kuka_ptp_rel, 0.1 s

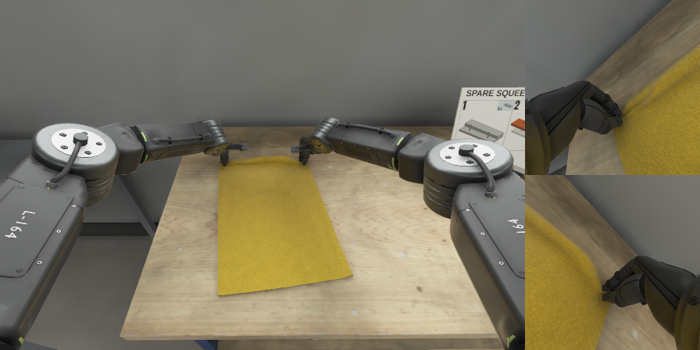R joints 85 20 -110 55 71 -37 46, 710 -137 896, 3 1 -100, 99 11 3, 0, tips 12 30 105, 21 41 105, 5 43 105, -8 34 48, -18 34 44. L joints 89 14 -121 56 68 -42 70, 706 124 895, 3 1 -100, -99 -12 -3, 0, tips 13 -30 104, 19 -42 104, 5 -41 105, -8 -35 48, -18 -35 43. Torso joints 748. Base. Head 0 46. Camera 133 0 1420, 70 0 -72, 0 -100 0

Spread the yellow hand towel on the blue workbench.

; hold
